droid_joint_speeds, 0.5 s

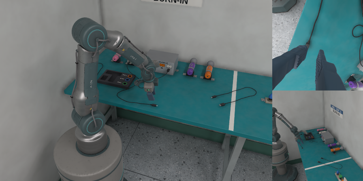R joints 7 3 134 18 26 33, 456 -21 863, 32 10 -94, 77 55 32, 26. Torso joints 16. Base. Camera -373 -735 1724, 55 57 -61, 71 -70 -1

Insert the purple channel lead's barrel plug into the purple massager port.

[0.12, 0.09, 0.02, 0.18, 0.03, -0.13, 0.71, 0.000, 0.000, 0.000, 0.000]
